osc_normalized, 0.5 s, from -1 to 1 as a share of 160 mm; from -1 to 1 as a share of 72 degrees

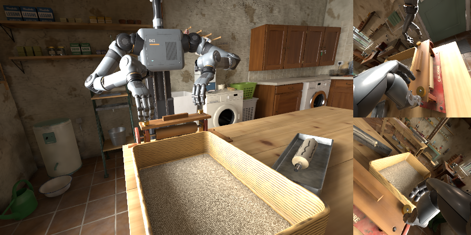R 511 -207 1004, -1 -1 -100, 99 12 -1, 43, tips 17 17 124, 26 77 125, 6 77 124, -15 77 121. L 460 69 1017, 0 0 -100, -57 82 0, 43, tips 17 -17 123, 26 -76 125, 6 -77 124, -15 -76 121. Base. Camera 1149 -297 1163, -91 31 -28, 34 94 -6

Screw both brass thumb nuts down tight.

[-0.014, -0.044, 0.202, 0.001, 0.001, 0.173, 0.09, 0.000, 0.000, 0.000, 0.000, 0.000, 0.000, 0.000, 0.000, 0.000, 0.000, 0.000, 0.000, -0.006, -0.007, 0.125, 0.001, -0.004, 0.417, 0.10, 0.000, 0.000, 0.000, 0.000, 0.000, 0.000, 0.000, 0.000, 0.000, 0.000, 0.000, 0.000, 0.000, 0.000, 0.000]
